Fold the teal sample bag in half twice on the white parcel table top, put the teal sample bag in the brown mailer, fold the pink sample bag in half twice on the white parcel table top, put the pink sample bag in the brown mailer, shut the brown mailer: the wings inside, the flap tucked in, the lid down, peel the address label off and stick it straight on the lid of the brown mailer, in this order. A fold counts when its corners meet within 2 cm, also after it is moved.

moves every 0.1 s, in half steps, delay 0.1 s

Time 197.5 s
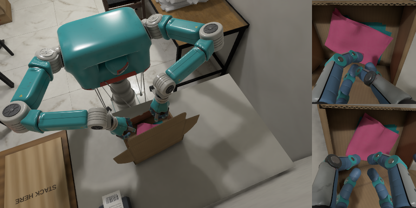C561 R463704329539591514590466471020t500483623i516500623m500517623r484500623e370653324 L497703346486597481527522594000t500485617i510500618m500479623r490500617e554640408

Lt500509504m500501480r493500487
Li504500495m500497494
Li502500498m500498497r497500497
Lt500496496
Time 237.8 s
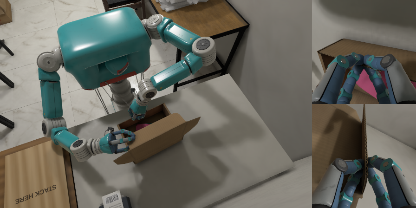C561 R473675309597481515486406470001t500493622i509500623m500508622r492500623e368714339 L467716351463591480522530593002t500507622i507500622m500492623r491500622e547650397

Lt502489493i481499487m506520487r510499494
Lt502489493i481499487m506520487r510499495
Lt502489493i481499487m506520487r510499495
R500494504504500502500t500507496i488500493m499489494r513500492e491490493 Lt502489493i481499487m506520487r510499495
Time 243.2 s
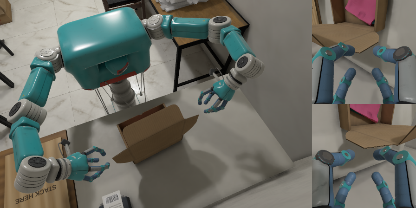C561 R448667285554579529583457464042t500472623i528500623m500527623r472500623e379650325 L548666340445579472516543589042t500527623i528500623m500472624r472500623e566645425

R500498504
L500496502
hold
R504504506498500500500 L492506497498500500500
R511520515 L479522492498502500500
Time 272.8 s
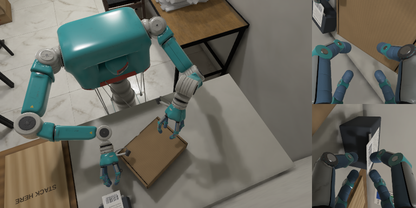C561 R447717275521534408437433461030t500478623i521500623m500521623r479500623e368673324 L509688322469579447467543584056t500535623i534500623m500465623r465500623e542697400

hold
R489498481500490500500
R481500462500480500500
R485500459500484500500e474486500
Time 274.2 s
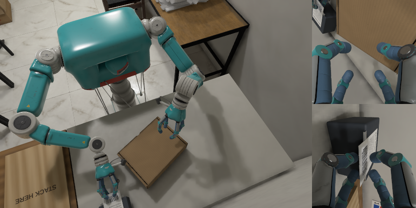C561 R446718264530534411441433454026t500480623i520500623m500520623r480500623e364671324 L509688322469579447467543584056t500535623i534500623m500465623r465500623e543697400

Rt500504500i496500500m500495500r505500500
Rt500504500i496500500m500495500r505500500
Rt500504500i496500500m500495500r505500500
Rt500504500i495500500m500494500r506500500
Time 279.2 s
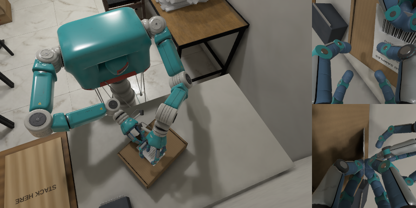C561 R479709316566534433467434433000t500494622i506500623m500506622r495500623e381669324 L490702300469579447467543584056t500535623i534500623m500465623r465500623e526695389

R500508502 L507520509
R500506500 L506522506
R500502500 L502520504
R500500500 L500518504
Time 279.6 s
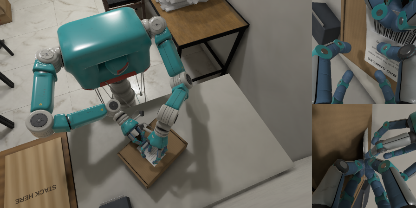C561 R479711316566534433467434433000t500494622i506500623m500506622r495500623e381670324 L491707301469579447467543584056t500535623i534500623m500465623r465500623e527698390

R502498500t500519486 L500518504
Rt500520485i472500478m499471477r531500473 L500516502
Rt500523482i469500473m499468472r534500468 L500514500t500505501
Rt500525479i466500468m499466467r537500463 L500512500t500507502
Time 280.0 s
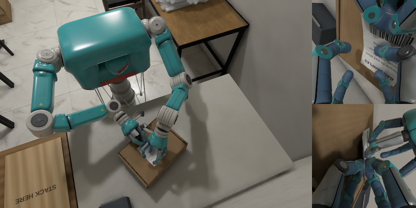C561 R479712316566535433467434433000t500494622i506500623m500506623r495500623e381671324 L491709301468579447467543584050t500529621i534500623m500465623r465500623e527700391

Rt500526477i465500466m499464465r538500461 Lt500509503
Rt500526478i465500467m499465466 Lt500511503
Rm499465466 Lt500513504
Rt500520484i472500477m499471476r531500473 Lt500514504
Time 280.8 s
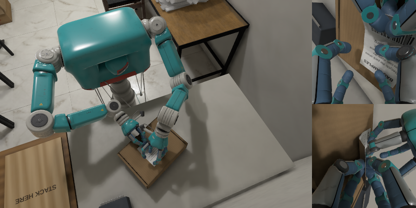C561 R479711316566535433467434433001t500494622i508500624m500509624r493500624e381671324 L492709301468579447467543584053t500531622i534500623m500465623r465500623e527700391

R496494504t500495500i503500499m500502499r497500500 L498510502500500498500t500515502
R496494506t500487501i512500499m500511499r486500500 L500510502t500514502
R496492506t500484502i514500499m500513499r483500499
R492494503t500488501i511500499m500511499r484500498 Lt500510501
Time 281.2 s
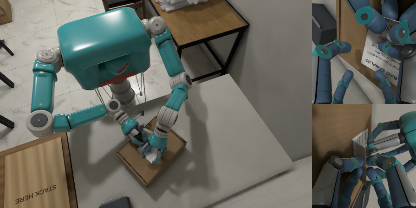C561 R479711317566534433467434433017t500485622i515500623m500515623r485500624e381670324 L491709301468579447467543584060t500538624i534500623m500465623r465500623e526700391

R490496499t500496500i504500500m500505500r488500498 Lt500508501
R492498501i500500501m500500501r496500500 Lt500507501
R496500504r503500501
R496498506m500499500r505500501 Lt500506500
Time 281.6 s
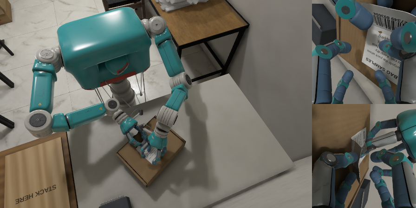C561 R478710318566534433466434433031t500478623i522500623m500523623r473500622e380670324 L491709301468579447467543584060t500538624i534500623m500465623r465500623e526700391

R496498506 Lt500505500
R496498506
R491496507 Lt500503501i499500500m500501500r501500500
R489496511e498494500 Lt500495499i493500498m500507498r507500498
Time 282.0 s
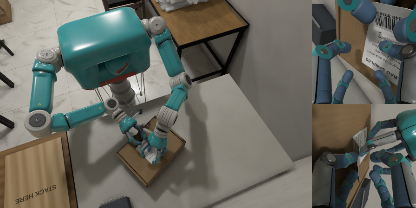C561 R477710319566534433467434433030t500478623i522500623m500522623r477500623e380670324 L491710301468579447467543584059t500538623i534500623m500465623r466500623e526700391

R485496517 Lt500490498i487500497m500513497r513500497
R480494519 Lt500498500i502500500m500498500r498500500
R471490512504500504500
R462480499507500509500 Lt500505502r492500502
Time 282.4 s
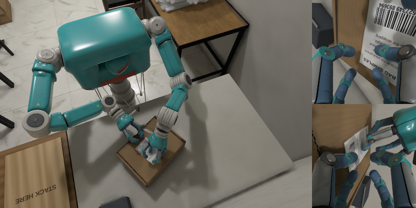C561 R472709322565536433467434432030t500478623i522500623m500522623r478500623e376669324 L491711301469579447467543584049t500531622i531500622m500469622r471500622e526700392

R450466470513500515500e442440497 Lt500505502m500497501r494500502
R444458449521500520500e426418502 Lt500506502r493500502
R450460450521500518500e433428509 Lt500506501e500502500
R465468463515500513500e455446510 Lt500507501
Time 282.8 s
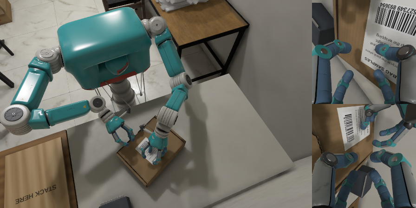C561 R461702313560552439475440424030t500478623i522500623m500522623r478500623e363654324 L491710301469579447467543584053t500532623i534500623m500466623r467500623e527700392

R481480480e475474506 Lr495500501
R494492494502500502500 Lt500507501r495500501
Lr495500501
Lr494500501
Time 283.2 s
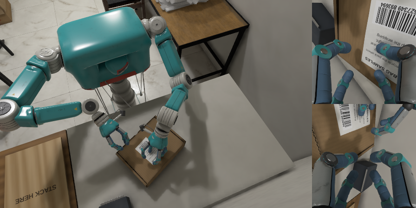C561 R458700311558556441477441422030t500478623i522500623m500522623r478500623e359651325 L491710301469579447467544584055t500533623i534500623m500466623r467500623e527700392

Lt500507501
hold
R490498499500502500500 Lt500507501r494500501
R474500496500504500500 L498500504r494500501
R453502490502508502500 L496494506t500507501
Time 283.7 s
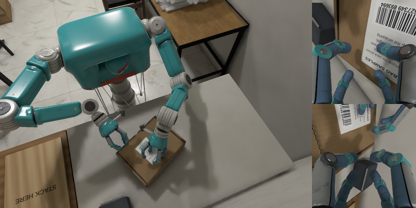C561 R457700310558556440477441423030t500478623i522500623m500522623r478500623e359651325 L491710301469579447467544584055t500534623i534500623m500466623r466500623e527700392

R431502484502512502500 L493486508
R417498483502508502500e426486522 L489482511
R409494481506500506500e411472535 L483480515t500498500r501500500
R407488481509488511500e400464550 L476482522t500495499r504500499
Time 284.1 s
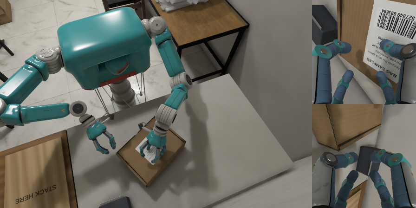C561 R438700306553559439474443422030t500478623i522500623m500522623r478500623e341648330 L489707303469579447467543584061t500540624i534500623m500466623r461500624e526700391

R405484478513476515500 L472486530t500495499
R415480481515474515500 L472494530
R439480485511478511500 L476502524
R465486491506486506500 L485510517t500499500
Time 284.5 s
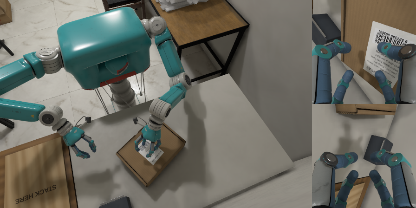C561 R422698303555569453492448415030t500478623i522500623m500522623r478500623e326642341 L484706308469579447467543584057t500536623i534500623m500466623r465500623e526701392

R484492497502494502500 L493518509
L496520506
L498514504
L498506502
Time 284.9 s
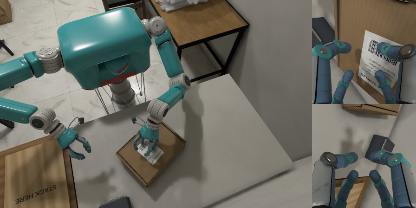C561 R419697302556570457497450414030t500478623i522500623m500522623r478500623e321640344 L482710310469579447467543584056t500535623i534500623m500466623r465500623e526705394

L500502502
hold
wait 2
L500478500t500501501r499500501
L504454502
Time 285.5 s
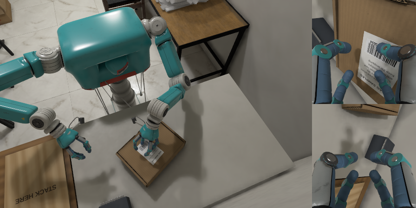C561 R419697302556570457497450414030t500478623i522500623m500522623r478500623e322640344 L482710310469579447467543584055t500534623i534500623m500466623r466500623e526704394

L519438516498496502500
L540442531498492502500
L564462547496488502500
L583486561496484502500
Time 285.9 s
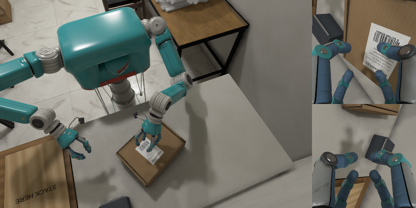C561 R419697302556570457497450414030t500478623i522500623m500522623r478500623e322640344 L488699314470578445463544582056t500535624i534500623m500466623r465500624e532702396

L593496568496482502500
L591496567494482502500
L591496567494482502500
L591498567496484502500
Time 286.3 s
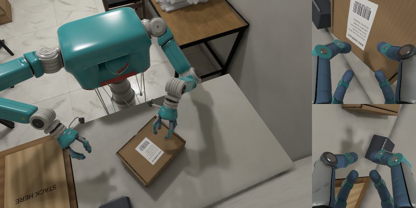C561 R419697302556570457497450414030t500478623i522500623m500522623r478500623e322640344 L506698327476576439454547575056t500535624i534500623m500466623r465500624e541708406

L591498567496484502500
L591496567496482502500
L591496565496482502500
L589498563496482502500
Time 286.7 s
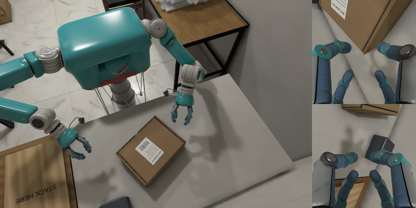C561 R419697302556570457497450414030t500478623i522500623m500522623r478500623e322640344 L529697343485572433442549566056t500535624i534500623m500466623r465500624e553713427

L570498552498486502500
L549496538498490500500
L526496520
hold
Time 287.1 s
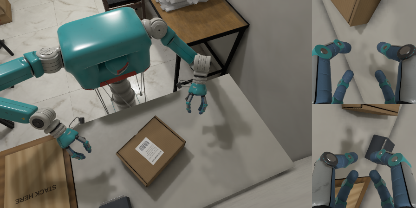C561 R419697302556570457497450414030t500478623i522500623m500522623r478500623e322640344 L543697353491571430436550559056t500535624i534500623m500466623r465500624e557715437

hold
hold
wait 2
L498500500
hold
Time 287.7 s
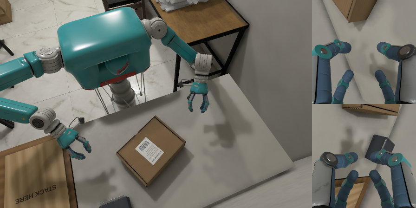C561 R419697302556570457497450414030t500478623i522500623m500522623r478500623e322640344 L543697354491571430436550559056t500535624i534500623m500466623r465500624e557714437

hold
hold
L500496502
hold
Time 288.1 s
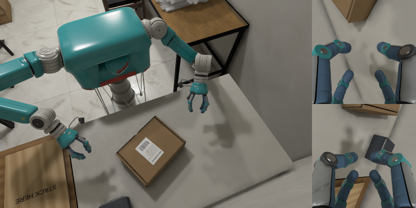C561 R419697302556570457497450414030t500478623i522500623m500522623r478500623e322640344 L543698353491571430436550559056t500535624i534500623m500466623r465500624e557715437

hold
hold
hold
hold
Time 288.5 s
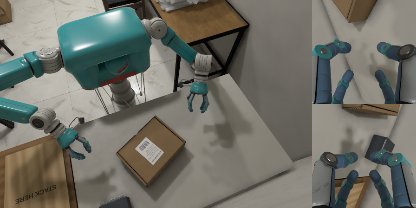C561 R419697302556570457497450414030t500478623i522500623m500522623r478500623e322640344 L543698353491571430436550559056t500535624i534500623m500466623r465500624e557715437

done
